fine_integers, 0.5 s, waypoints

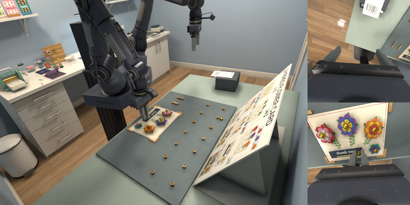R 317 -312 41, 0 0 -100, -33 -94 0, 12. L 469 162 228, 0 0 -100, 0 -100 0, 110. Base. Camera 653 -888 522, -37 76 -53, 92 36 -13
31747,-31151,4068,30963,-5315,-29,1203,46941,16187,22789,-31405,-1,33,11000,0,0,0

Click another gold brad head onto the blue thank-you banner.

31764,-30951,4115,30966,-5322,-4,810,46916,16187,22800,-31403,-2,14,11000,-7,-1,0
